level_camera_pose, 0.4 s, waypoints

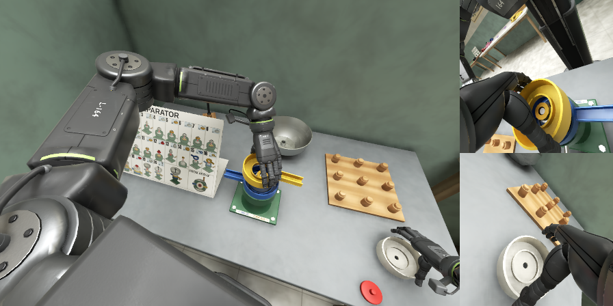R 506 607 112, 0 100 0, 10 0 99, 81, tips 13 -28 92, 18 106 93, 4 107 94, -11 107 91, -25 102 73. L 84 445 307, 0 100 0, -24 0 97, 81, tips 13 21 98, 17 -99 98, 3 -99 100, -10 -98 98, -24 -93 82. Base. Head 28 50. Camera 1416, 0 77 64, 100 0 0
R627652278500600500510500599081t500500500i500500500m500500500r500500500l500500500 L521611327500600500476500597081t500500500i500500500m500500500r500500500l500500500 B500500500 E500500

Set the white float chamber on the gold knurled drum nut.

R627656278r500499501l499500500 L522613326505600500476501597081t500494502i500505502m499504501r500501500l500501501
